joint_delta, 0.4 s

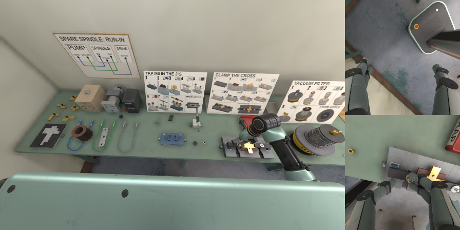R joints -11 41 117 41 -99 90, 360 -373 961, 0 0 -100, 30 -95 0, 26, tips 0 -22 146, 12 21 147, -12 21 147. L joints -58 32 123 18 -62 69, 108 330 833, 0 0 -100, -64 -77 0, 126, tips 0 75 145, 12 -74 147, -12 -74 147. Torso joints 861. Base. Camera 120 1 1609, 54 2 -84, 3 -100 0

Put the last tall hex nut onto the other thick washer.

R531351530367406255500t500499500i500500499m500500500 L500499500499500500500 B500500500
